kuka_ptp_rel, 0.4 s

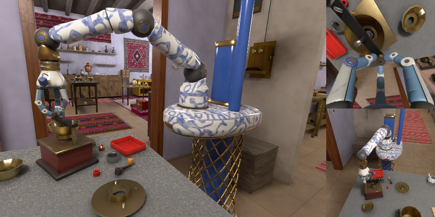R joints -8 55 -35 62 31 72 20, 649 -87 976, -1 2 -100, 72 -70 -2, 20, tips 0 -18 146, 15 8 146, -16 9 146. Torso joints 573. Base. Camera 641 644 1140, -52 -83 -22, -85 53 4

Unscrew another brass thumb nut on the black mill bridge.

PTP_REL {A1 3.93, A2 -1.80, A3 8.72, A4 -0.13, A5 -7.77, A6 -1.86, A7 -44.34}
GRIP(5.1)
